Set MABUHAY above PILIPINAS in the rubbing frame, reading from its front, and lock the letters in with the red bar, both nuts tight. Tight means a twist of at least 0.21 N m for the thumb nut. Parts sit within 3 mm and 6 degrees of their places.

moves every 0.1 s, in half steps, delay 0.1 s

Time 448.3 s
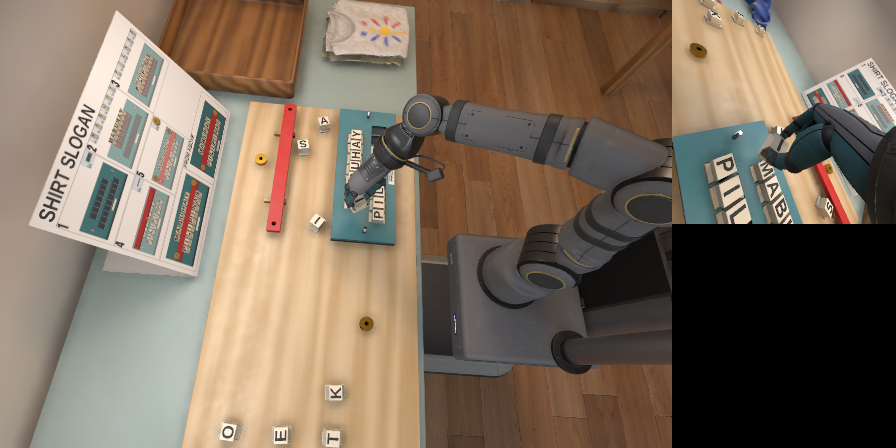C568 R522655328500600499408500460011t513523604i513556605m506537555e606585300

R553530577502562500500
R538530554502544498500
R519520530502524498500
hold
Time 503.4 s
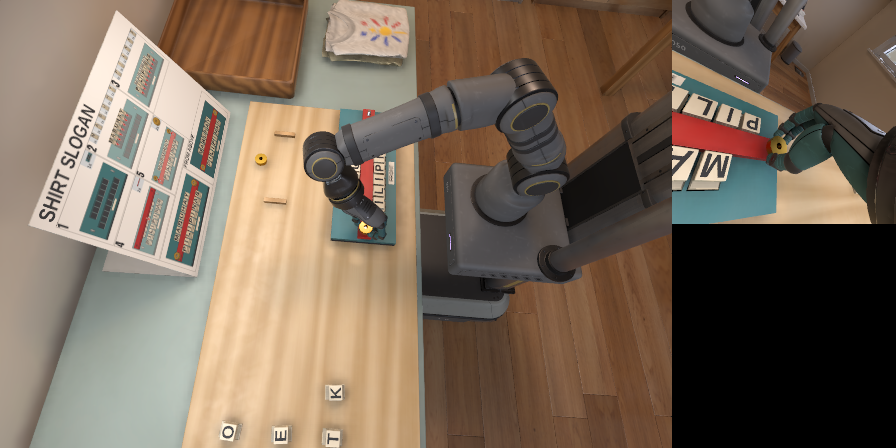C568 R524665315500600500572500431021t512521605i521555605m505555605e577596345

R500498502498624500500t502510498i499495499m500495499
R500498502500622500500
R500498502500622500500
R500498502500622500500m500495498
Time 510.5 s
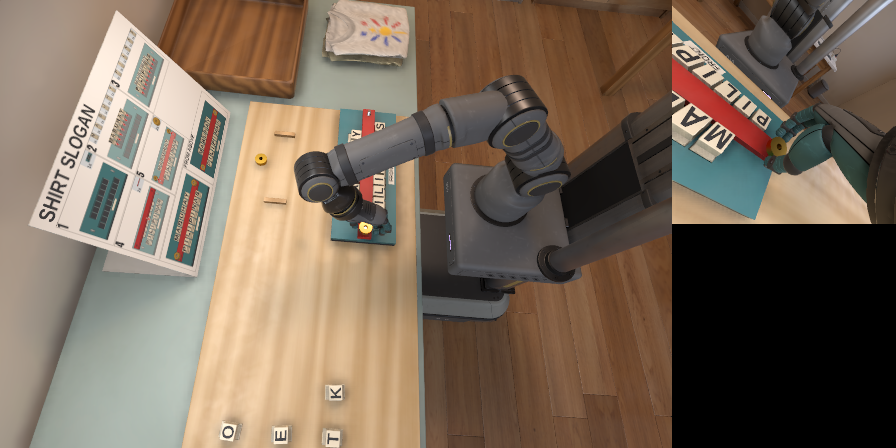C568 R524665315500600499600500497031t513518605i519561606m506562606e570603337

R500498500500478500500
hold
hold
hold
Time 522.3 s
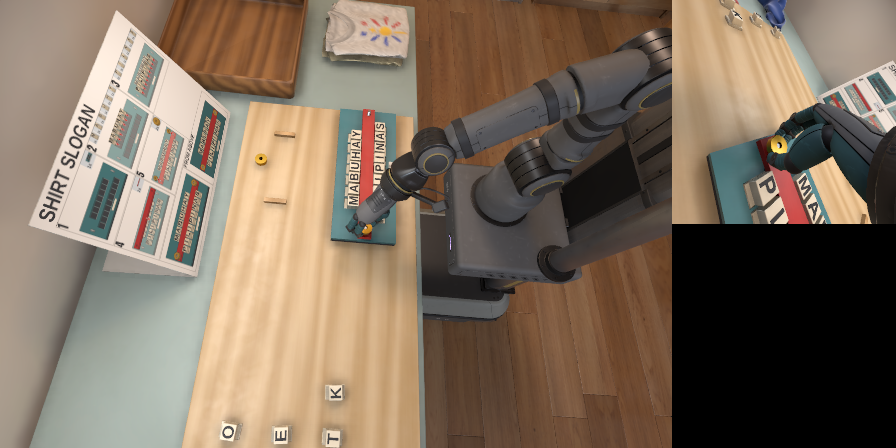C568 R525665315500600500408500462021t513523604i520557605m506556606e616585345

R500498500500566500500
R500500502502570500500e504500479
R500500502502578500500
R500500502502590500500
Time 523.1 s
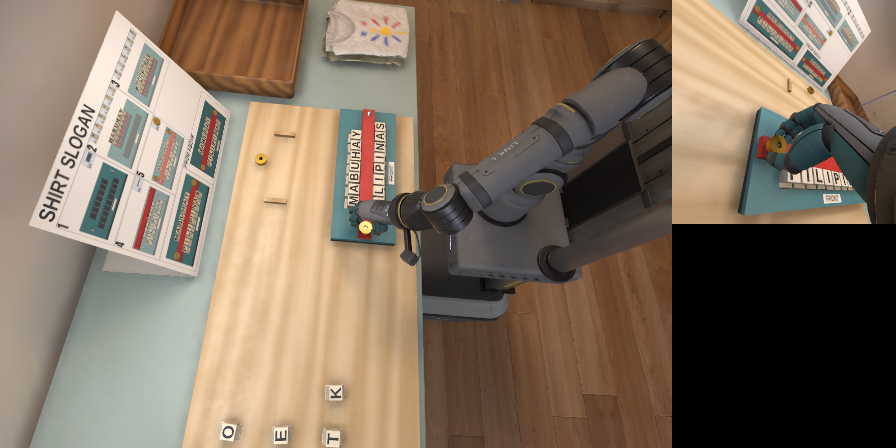C568 R525665315501600499420501560021t513523604i520557605m506556606e610585341

R498498502502628500500
R500498502502628498500
R500500502502628498500
R500500502502628498500
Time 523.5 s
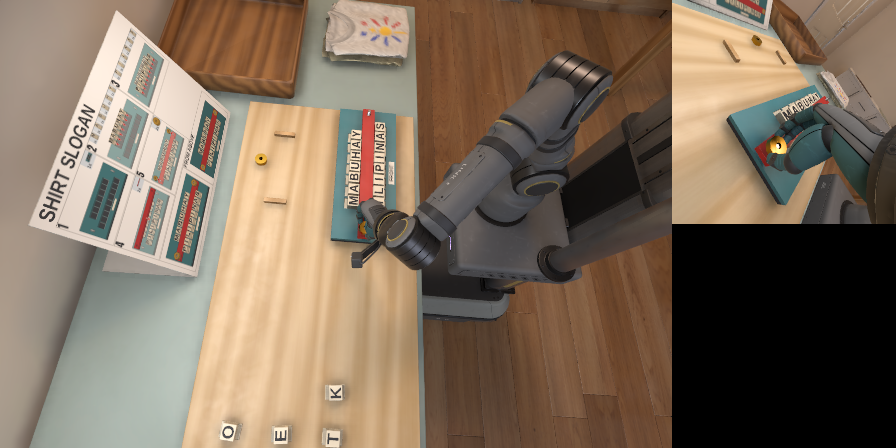C568 R525665315500600499486501599021t513522604i520556605m506555606e588591341

R500500502500628498500
R500500502500624498500e451540473
R500500502500606500500e472528467
R500498502502584500500e488516467
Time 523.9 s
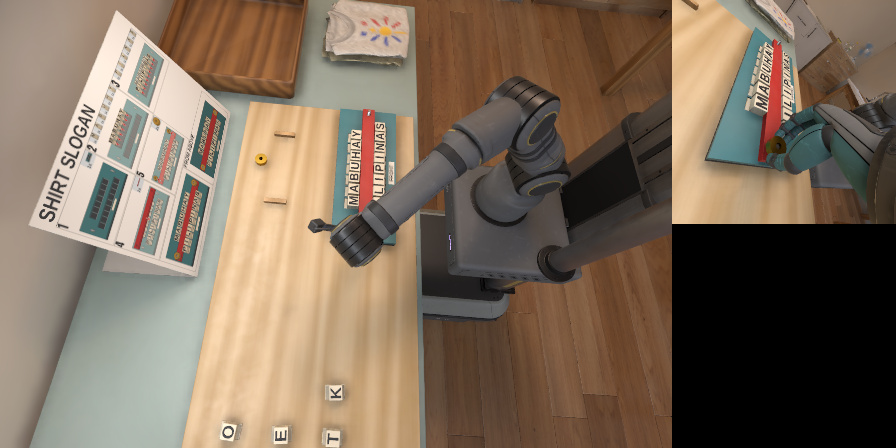C568 R524666315500600499561500580021t513522604i520556605m506555605e574600337

R500498502500550500500
hold
hold
hold
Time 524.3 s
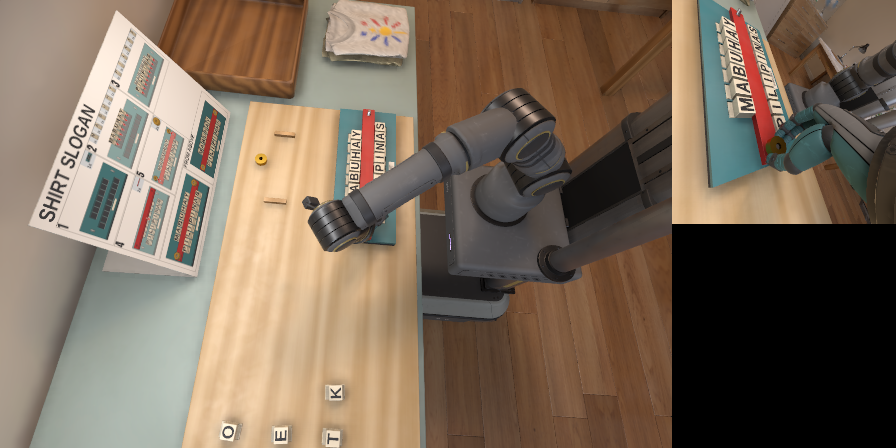C568 R524665315500600500581500558021t513522604i520556605m506555605e572602333

R500498502500494500500t500506499i500498500m499497499
R500498502500486500500t500502500i500499500m500499500e509496487
R500498502500466500500t500499500i500501500m500501500
R500498502500446500500t500499500m501502500
R500498502500416500500t500498500i500502500m500502500
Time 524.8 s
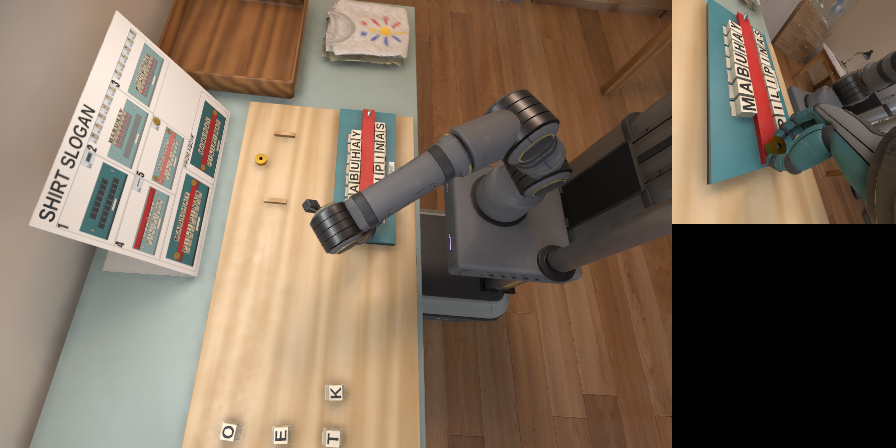C568 R524665315500600500576500565023t513521605i520556605m505555606e574601331

R500500502500394500500t500498500i500503500m500503500
R500498500500380502500t500497500i500503500m500503500
R500498502500376502500t500498500i500501500m500504500
R500498502500376502500t500499500i500501500
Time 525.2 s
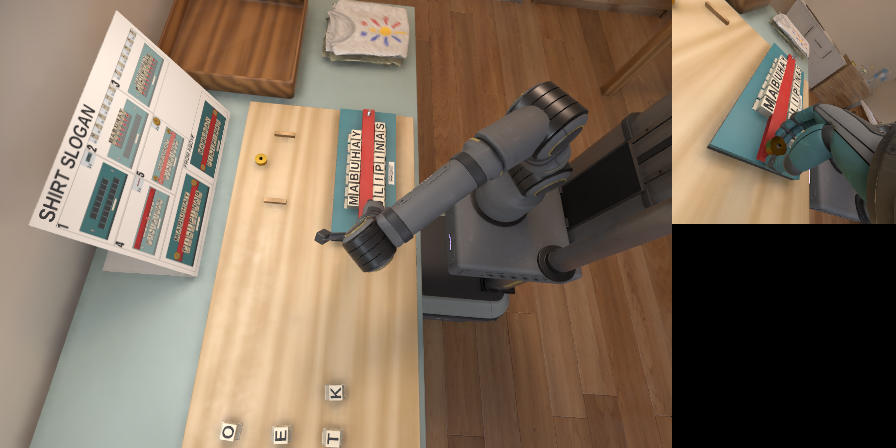C568 R524665315500600500517500599029t512518604i520560605m506559606e585593333

R502498502500376500500
R500498502500376500500i500501500
R500498502500376500500
R500500502500376500500
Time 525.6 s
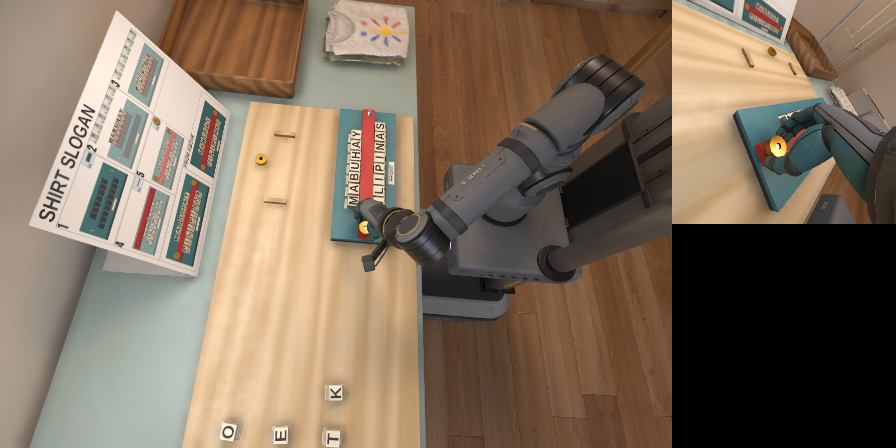C568 R524665315500600500443500582031t512517604i520560605m506561606e602586339

R500500502500378500500
R500498502500384500500
R500498502498394500500
R498498502498410502500
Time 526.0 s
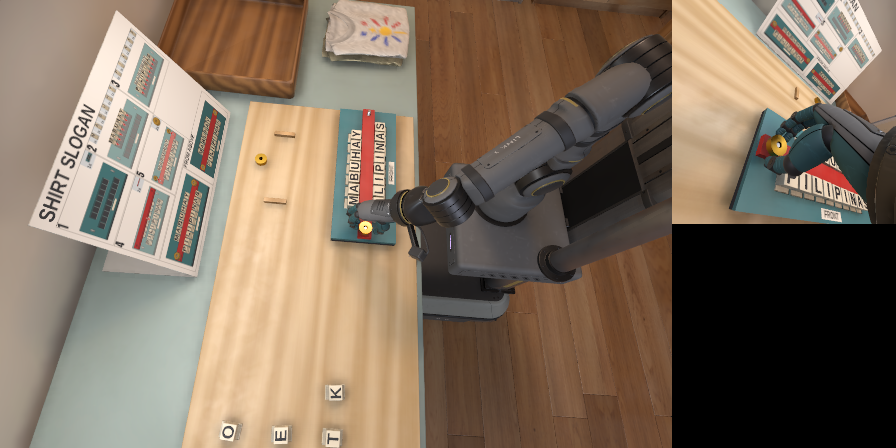C568 R525666315501600501402501521031t512517604i520561605m506561606e615585344

R496498502498422502500
R496498502498432500500
R496498500498436500500
R498498500500434500500
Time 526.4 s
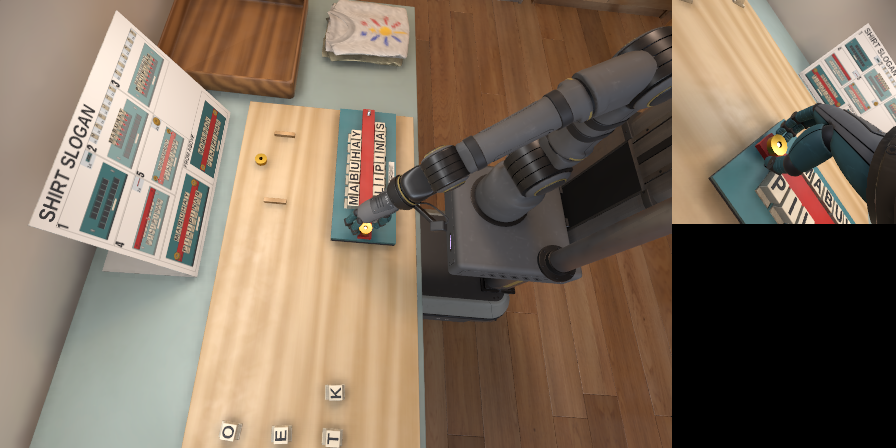C568 R525665315500600500404500473031t512517604i520561605m506561606e616585348

R498500502500430500500
R498500502500420500500
R498500500498408500500
R498498498498392500500
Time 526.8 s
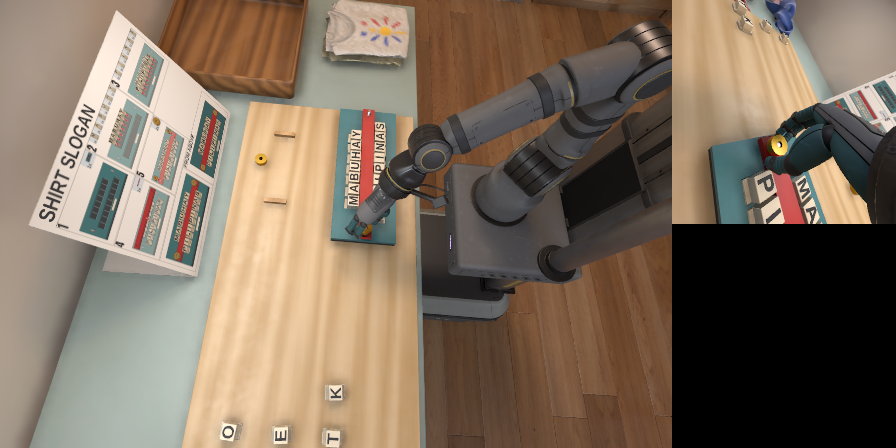C568 R525666316501600500425501434031t512517604i520561605m506561606e610585348

R498498500498382502500
R496498500498376502500
R498500502500374500500
R498500500500374498500
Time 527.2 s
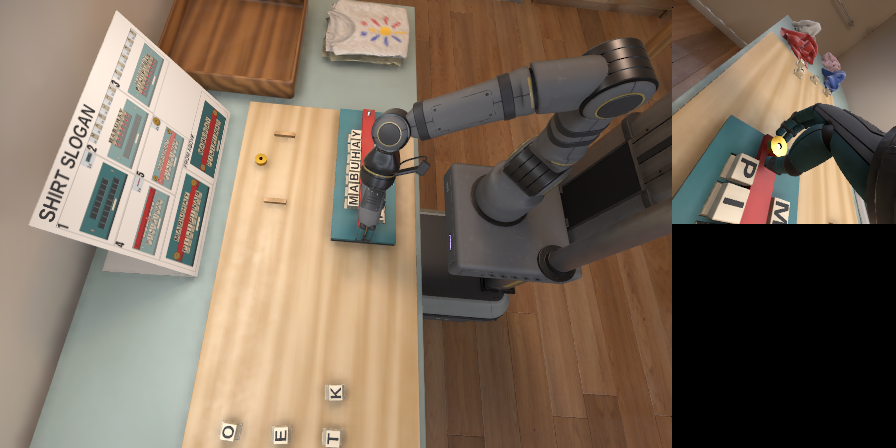C568 R524665315499600500478500403031t512517604i520561605m506561606e599587340

R500502500500374498500
R500502502500374498500
R500502502500378500500
R500500502500396500500
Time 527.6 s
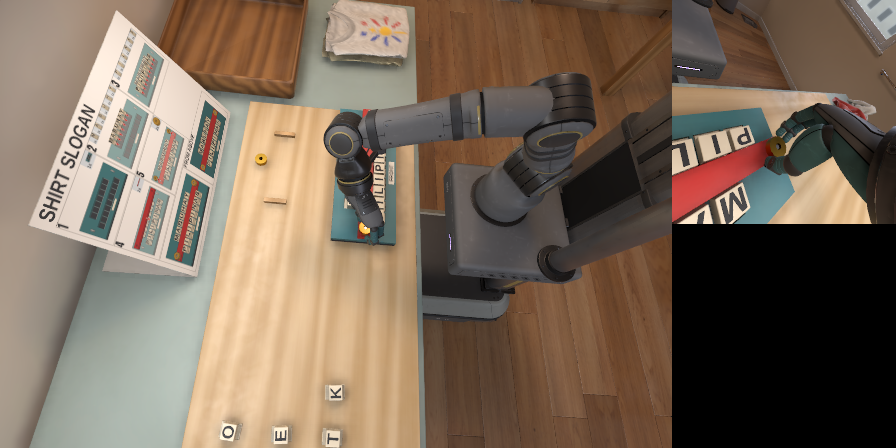C568 R524665315500600500561500421031t512517604i520561605m506561606e579597332

R500500500500418500500
R500500502500452498500
R500500502500478500500
hold
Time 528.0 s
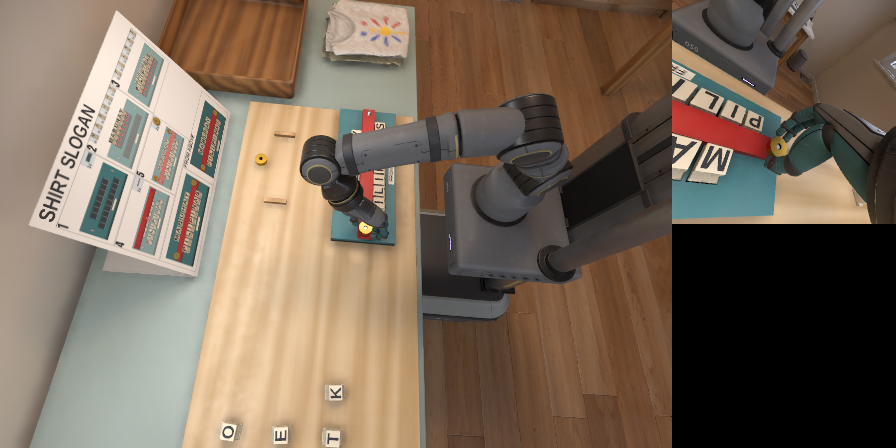C568 R524665315500600500590500457031t512517604i520561605m506561606e575601330

hold
hold
Rt500503500i500498500m500496499
R500500500500502498500t500505500i500496500m500494499
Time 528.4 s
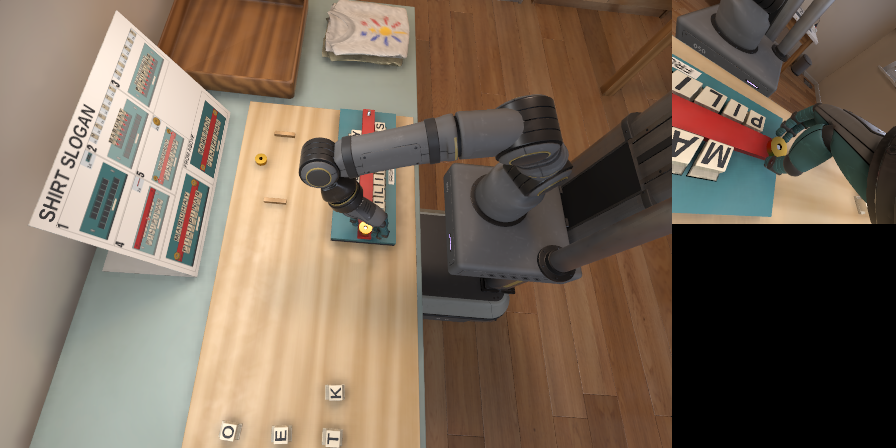C568 R524665315500600500591500458030t512518604i520560605m506561606e575601330

R500500500500504498500t500505500m500494500
R500500500500506500500t500505500i500496500m500495500
R500498500500508500500t500499500i500496500m500501500e503498494
R500498500500514500500t500499500m500501500e506498495
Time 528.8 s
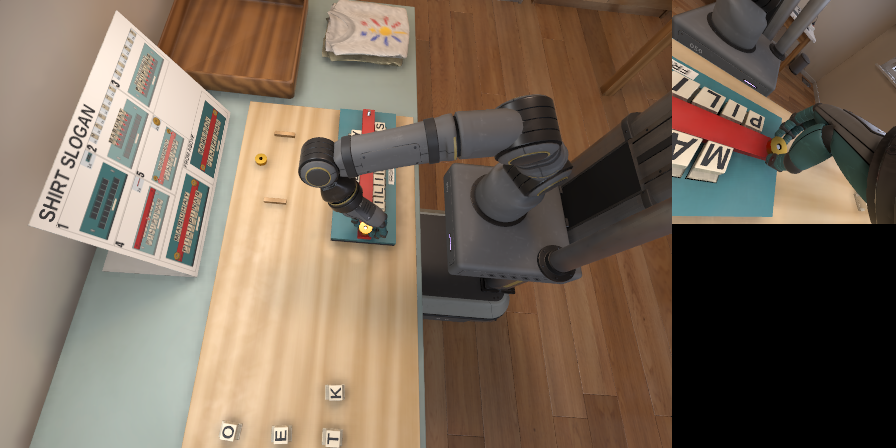C568 R524665315500600500589500455023t513521605i520556605m506556606e575600330

R498500502500532500500t500502499i500501500m500498499
R498500502500554500500t501508499i500499500m500495499
R500500502500584500500
R500498502500608500500i500497499
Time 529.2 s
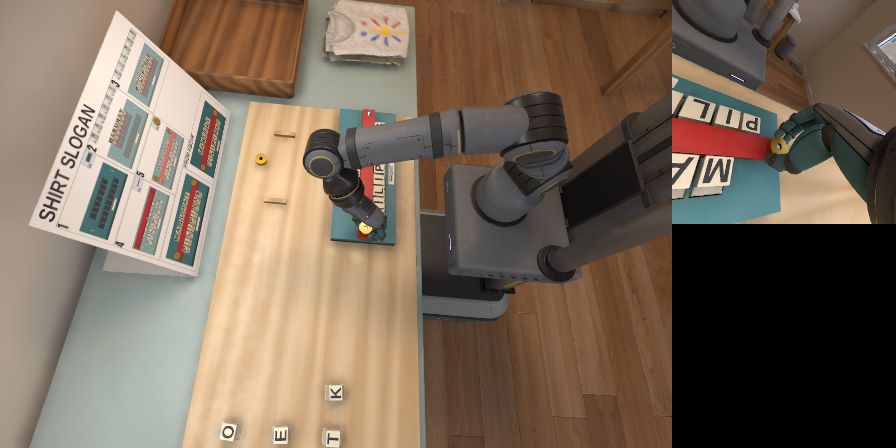C568 R524665315500600500577500436022t513522604i520556605m506557605e577599330

R500498502500622500500
R500498502500626500500
R500498502500626500500t500507498m499495498
R500500502500626500500t500508498i499497499
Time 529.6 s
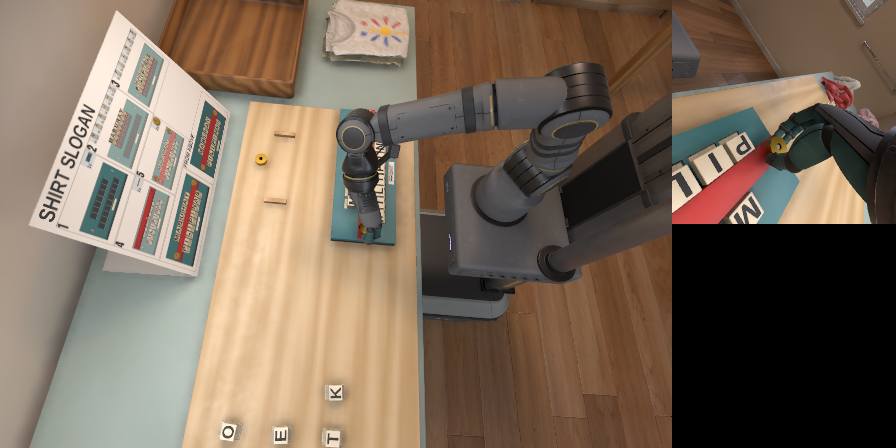C568 R524665315500600500503500400021t513522605i521556605m506556606e593589338

R500500502500624500500t501508498m499494498
R500500504500622500500
R500500504500612500500
R500500504500600502500
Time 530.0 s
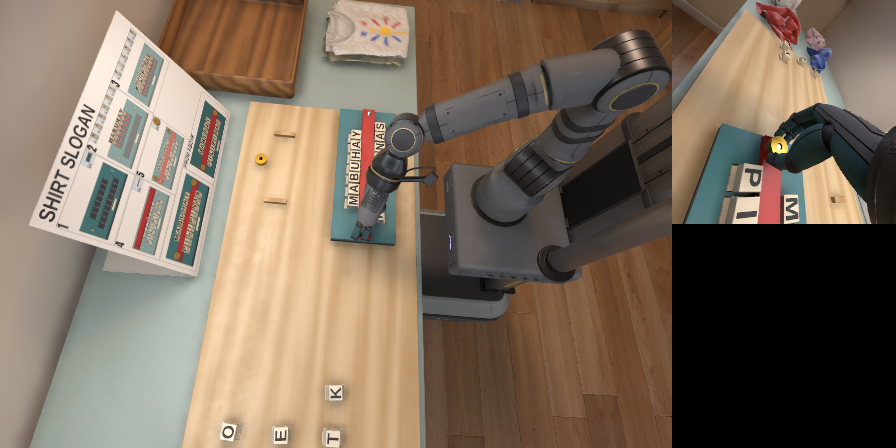C568 R525666315501600500433501425021t513523604i520556605m505557606e609585347

R500498502500584502500
R500498502500574502500
R500498502500566500500
R500500502502564500500
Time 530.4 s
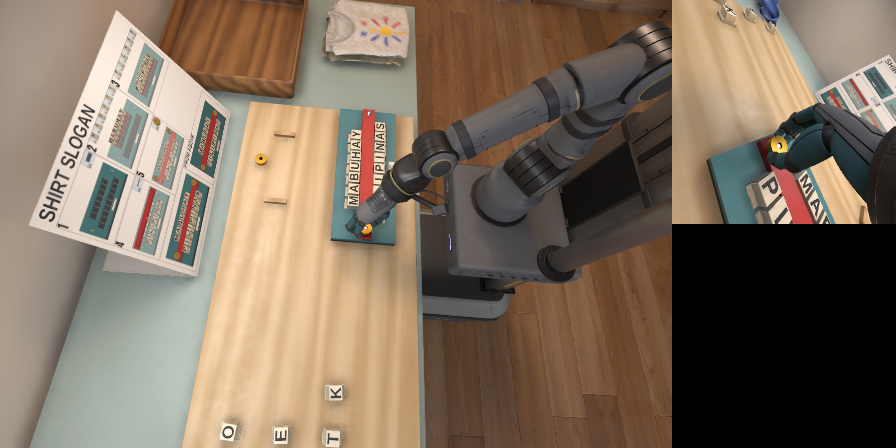C568 R525666315500600499406500466021t513524604i520557605m505557606e616585348

R500500502502568500500
R500500502502574500500
R498500502502588500500
R498498502502598500500t499506499i499495499
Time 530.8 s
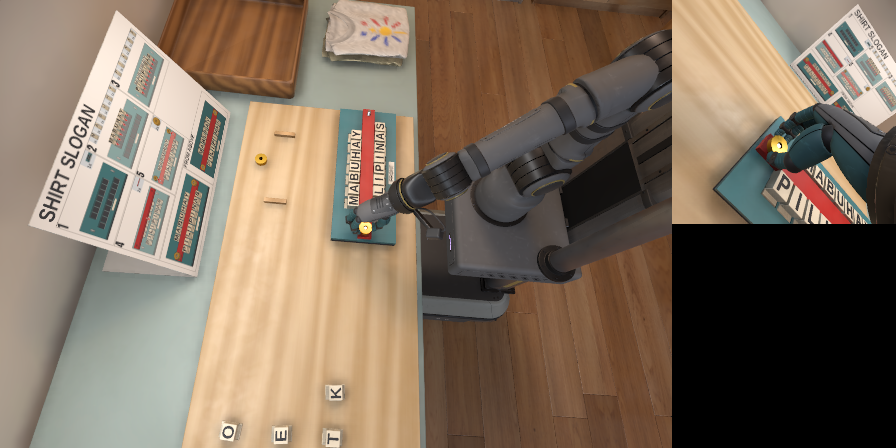C568 R525666315500600499400500503021t513524604i520557605m505557606e617585345

R498498502502596500500
R498498502502580500500
R500498502502550500500
R500498504502524500500
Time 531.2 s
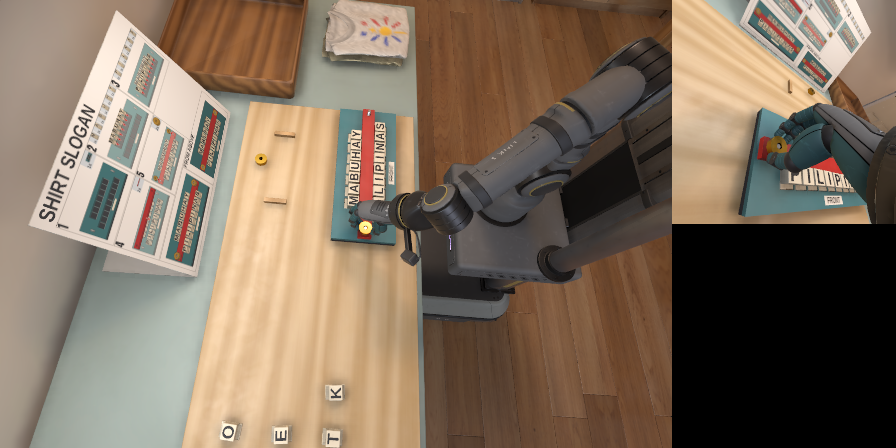C568 R524666315500600499418501557021t512523605i520556605m505557606e608585341

hold
hold
hold
R500500504502508498500t502514496i499492498m500490496
R500500504502520498500t503523491i498488497m500485494
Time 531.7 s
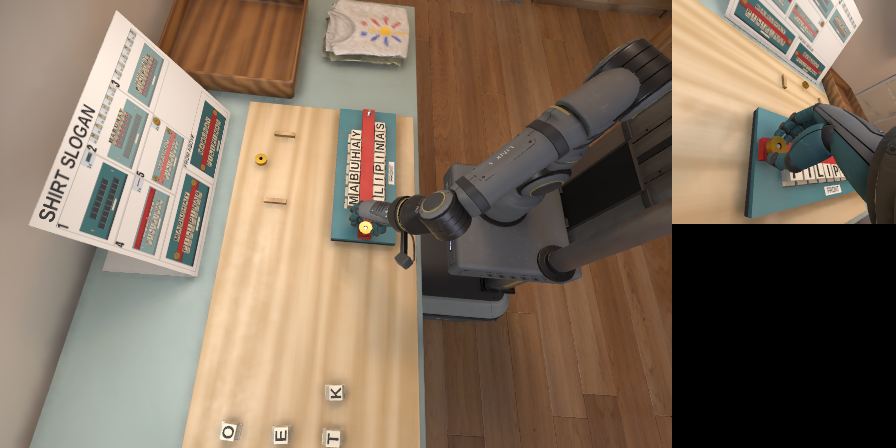C568 R524666315500600499420500560021t512523605i520556605m505557606e607586341

R500500504502532498500t503527489i498486496m500483493
R500498502502542500500
R500498502502548500500i497486495m499484493
R498498502502548500500
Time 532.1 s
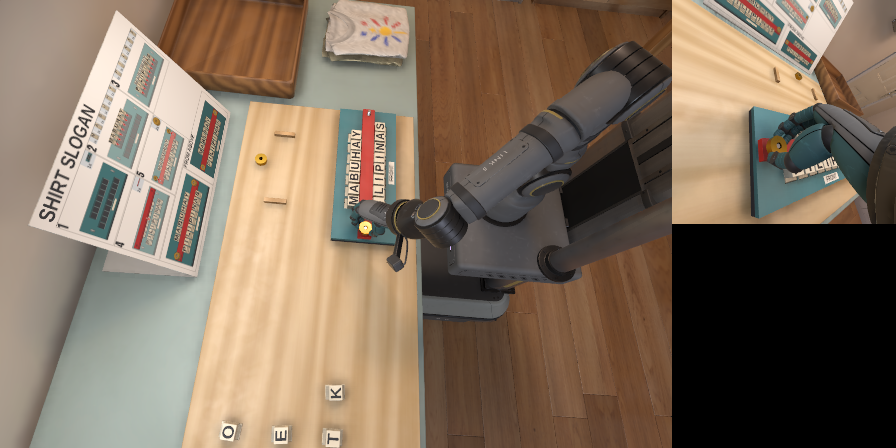C568 R525666315500600499433500575019t512524604i521555605m506556605e601587339

R500498504500548498500t505526489
R500498504500548498500
R500498504500550498500e464514480
R500498504502550500500
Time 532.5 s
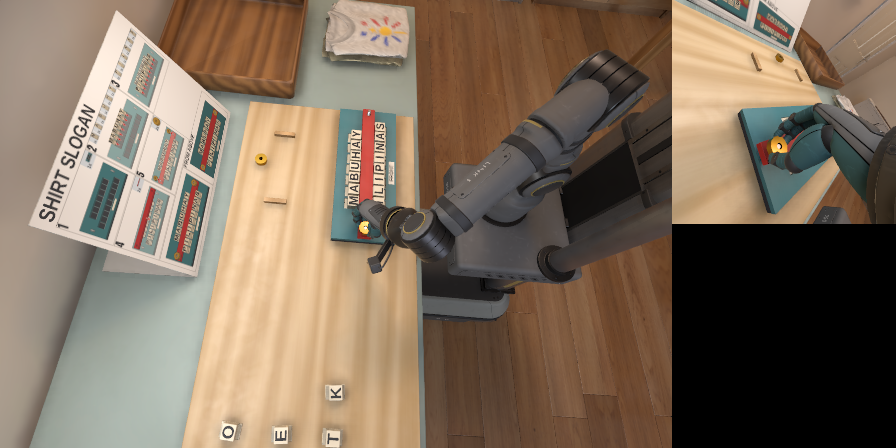C568 R524666315500600499458501591019t511524604i521555605m505556605e594589337

R502498502502550500500
R500498502500550500500
R500498502500548498500t509527488
R500498502500548498500
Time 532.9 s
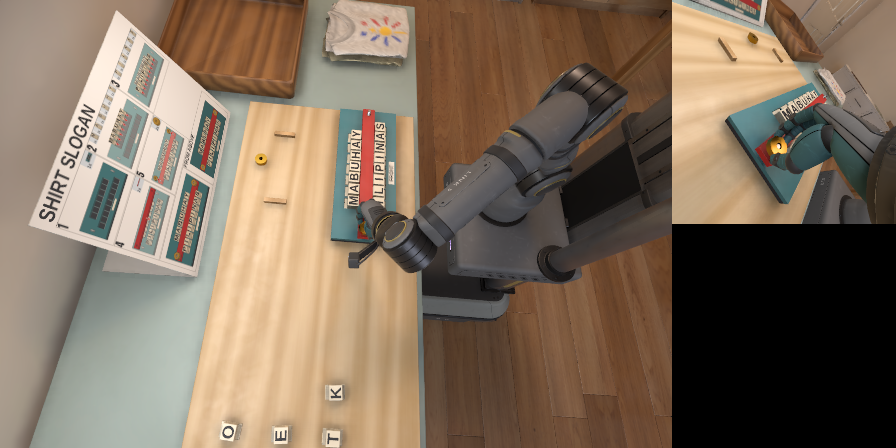C568 R524666315500600500484500599018t508524604i520555605m505555605e590591334

R500498502500548500500
R500498502500548500500
R500498502500542500500t512527489
R500498502500534500500
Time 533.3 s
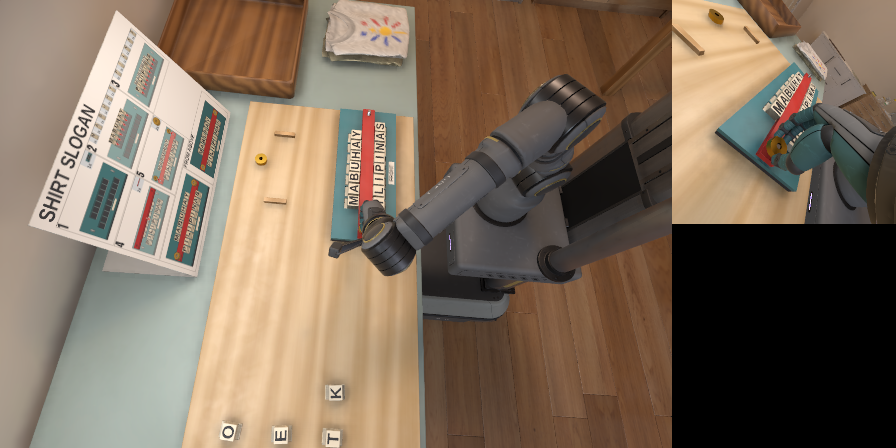C568 R524666315500600500517500599017t506525603i520554605m506555605e583595331

R500498502500520500500t515527489
hold
R500498502500498500500
Rt516527489
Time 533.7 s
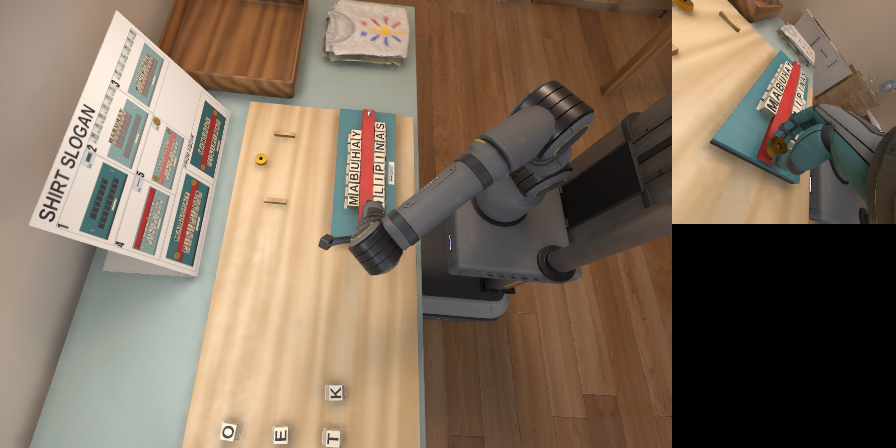C568 R524666315500600500528500596017t506525603i520554605m506555605e582596331

hold
Rt517527488
hold
Rt514521492i498490497m499488495
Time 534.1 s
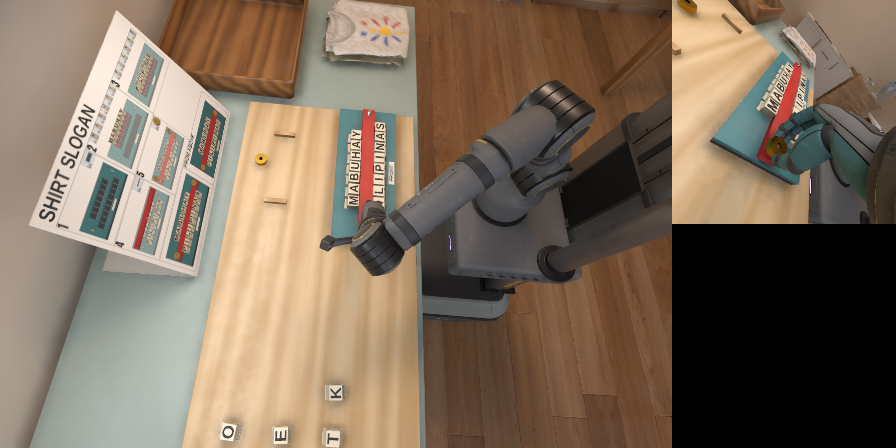C568 R524666315500600501526499597017t507525603i520554605m506555605e582595331

Rt505508498i499497499m500496498
Rt499500500i500501500m500501500
R500496502t500499500
Rt501498500i500502500m500502500
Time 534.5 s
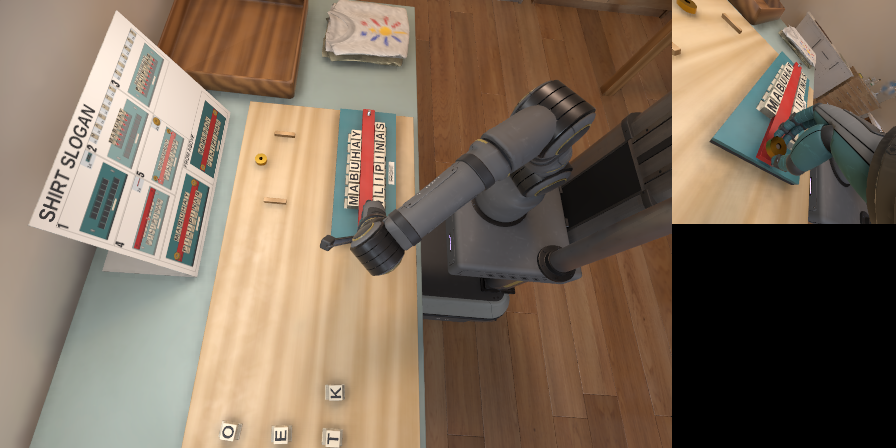C568 R524666315500600501526499597021t505523604i521556605m506556605e582595331

R500494502t501498500i500502500m500502500
R500492500t502494500i500506500m500505500
R498478502t504488500i500511500m500510500
R498462504t505490500i500510500m500510500
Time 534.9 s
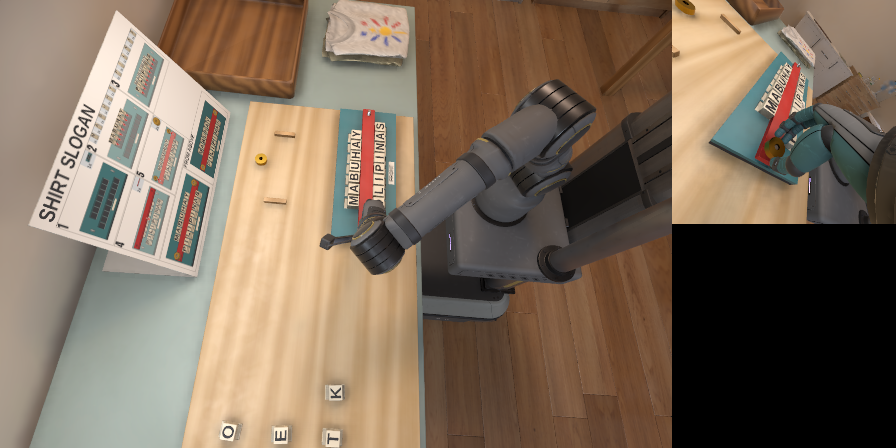C568 R524664315500600501526500596032t508517604i521562605m506561605e582595331

R492448517500492500500t504493501
R483444532500482500500t503498501i499502500
R468460554500468500500m499501500
R453480571500454500500
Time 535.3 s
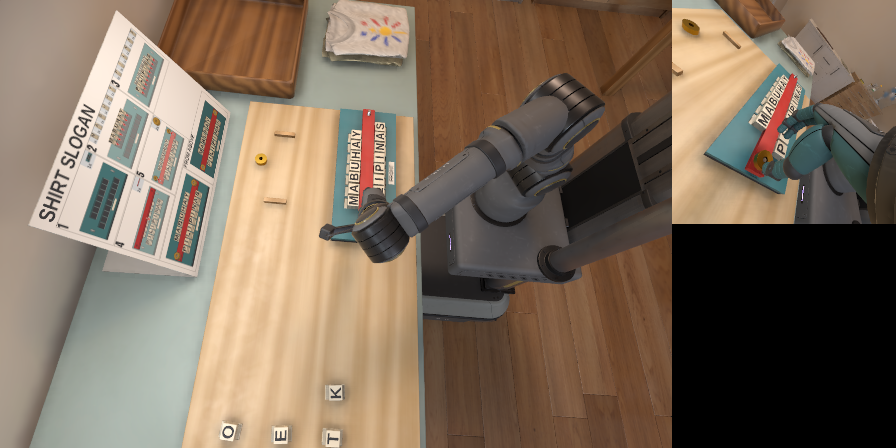C568 R522655320500600500517500599045t512510605i520568605m506568605e585593334

R431496590500440500500
R414504600500428500500
R395512604500422500500
R382522601500420502500
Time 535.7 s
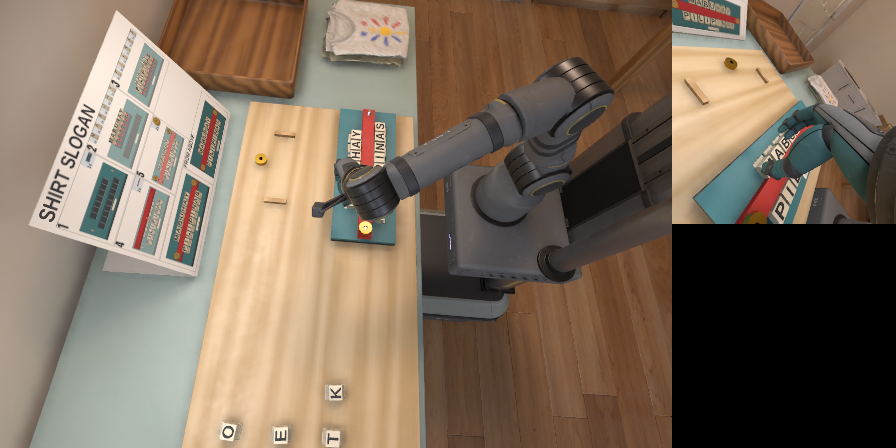C568 R507655336501600500476500597045t512511605i520568605m505568605e587591339

R366528599498420502500
R357532594498420502500
R359530588500428502500
R369530576500438504500
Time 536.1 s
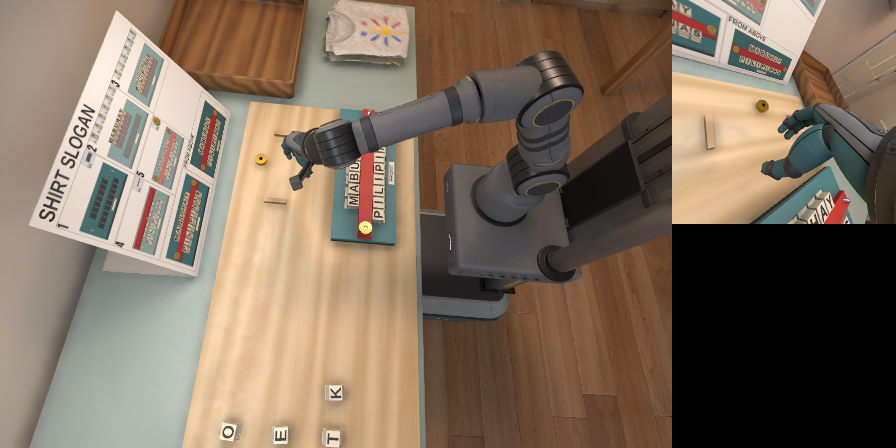C568 R486660350501600499438501578045t512511605i520568605m505568605e581594343

R396530560498452504500
R424530544498466504500
R456522525
R481510512500492502500
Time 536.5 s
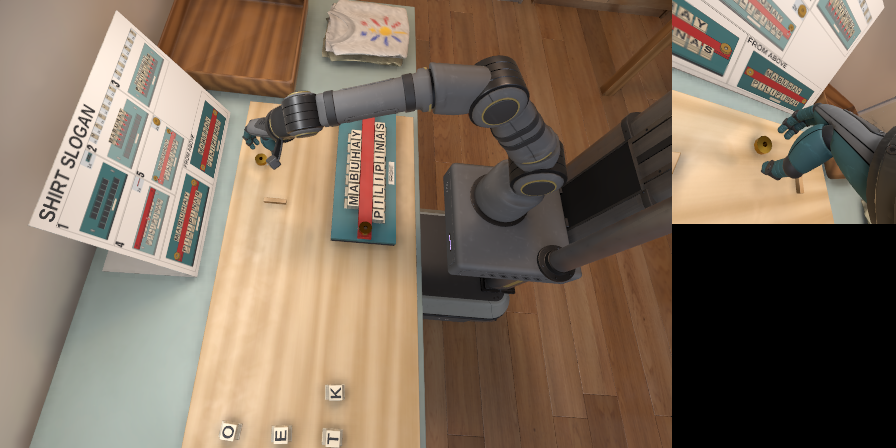C568 R468665360501600500419501558045t512511605i520568605m505568605e569604350

R494502503
hold
R500500500
R500504500t500503500i500497500m500497500
R500520500t500505500i500495500m500495500
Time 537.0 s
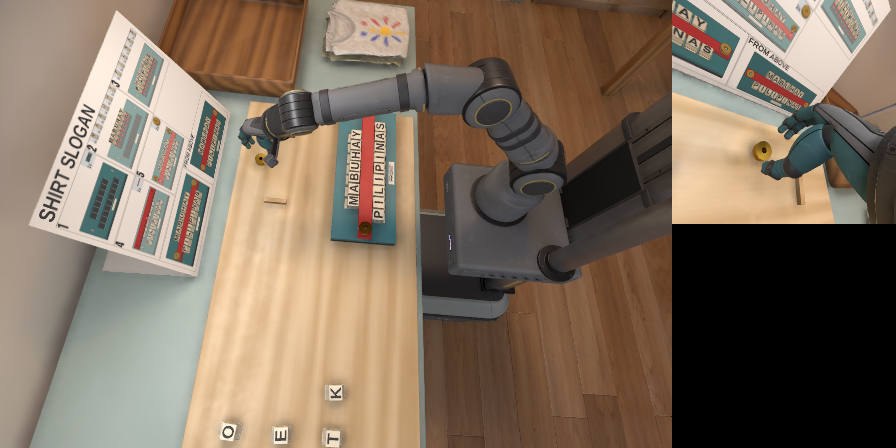C568 R466666361500600500418500557045t512511605i520568605m505568605e567606351

R498538498t500505500
R498544500t500505500i500495500m500495500
R498536500t500505500i500496500m500495500
R500520500t500505500i500496500m500495500
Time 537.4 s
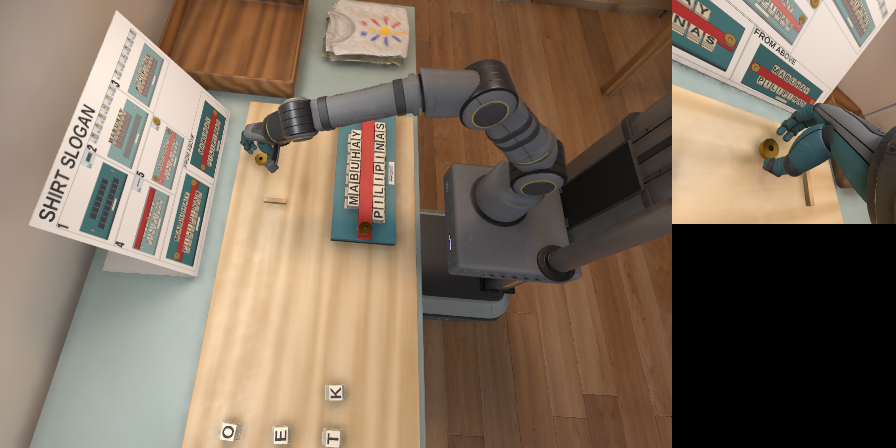C568 R466672361500600500418500557033t512516605i520562605m505562605e566607351

Rt500505500i500496500m500495500
Rt500505500i500496500m500495500
Rt500505500i500496500m500495500
Rt500501499i500496500m500495500
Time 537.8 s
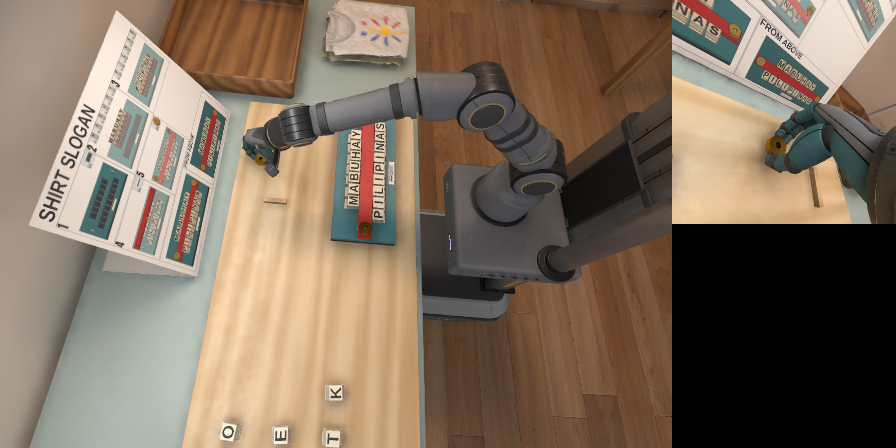C568 R466674360500600500418500557023t512521605i520557605m505556605e565607351

Rt500502499i501500500m500499500
Rt501507499i500499500m500498499
Rt501510498i500499499
R500494502i499497499m500497498
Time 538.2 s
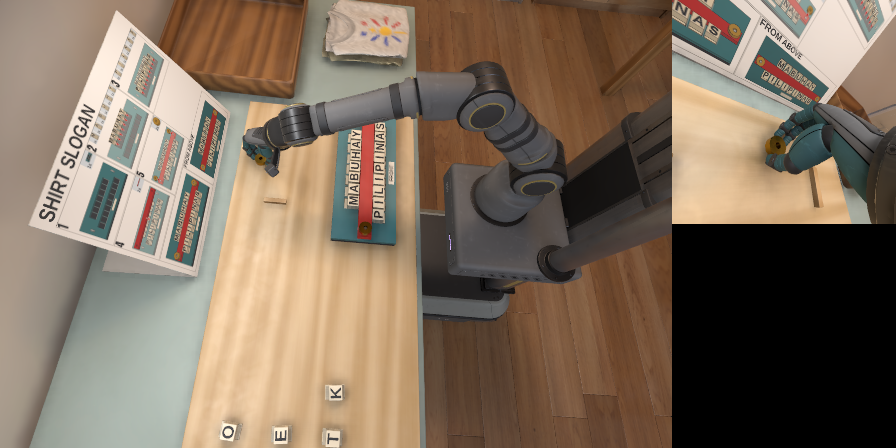C568 R466674360500600500418500557022t512521605i520557605m505555606e565607351

R500486502i499496499m500496498
R500468502i499495499
R502452502
R515440506m500496499
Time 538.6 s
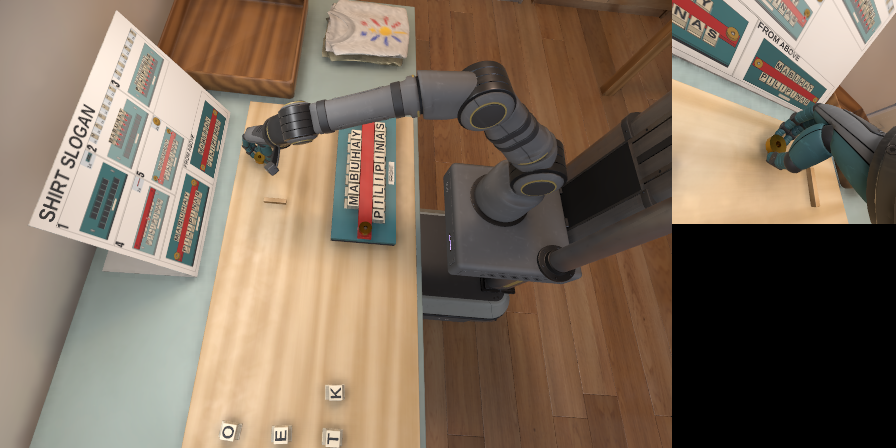C568 R466670361500600500418500557020t513523604i520557605m505555605e566606351

R534436512
R561432522e564446513
R586434531500498500500
R613450538500488500500
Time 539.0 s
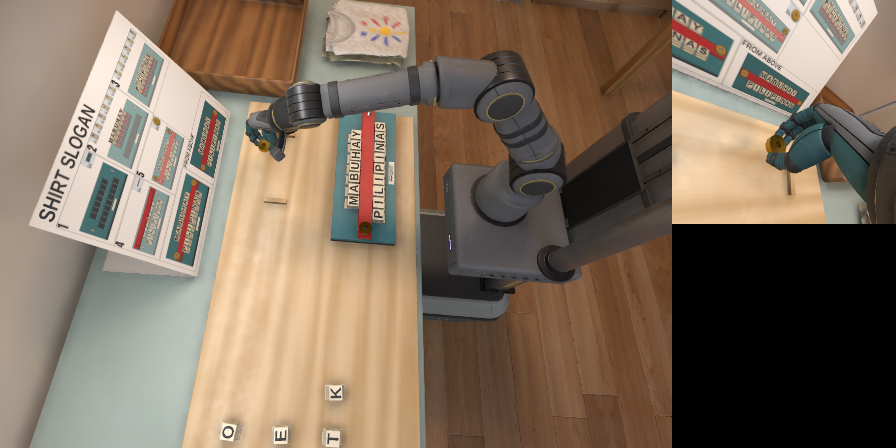C568 R473659363500600500418500557020t513523604i520557605m505555605e576598353

R629470542500476498500
R635488544500460498500
R631496542500448498500
R619500539500438498500
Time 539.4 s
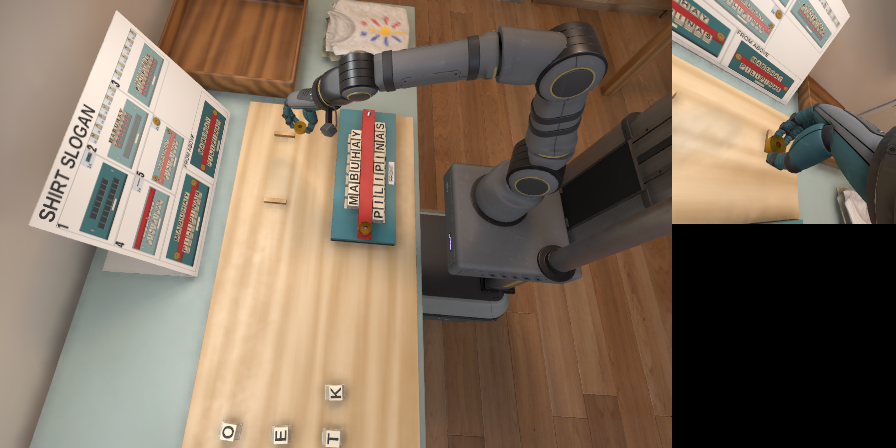C568 R495654371500600500409500542020t513523604i520557605m505555605e599587352

R605500537500432498500
R594500534500426498500
R599500538498418500500
R603498543498408500500
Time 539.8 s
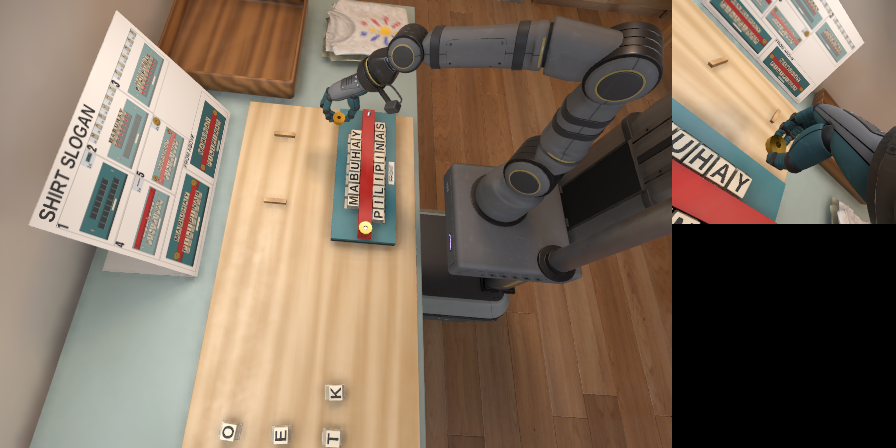C568 R515654378501600500400501501020t513523604i520557605m505555605e609585348

R595498546498400502500
R579498542498398502500
R556500536498398500500
R537500528498398498500
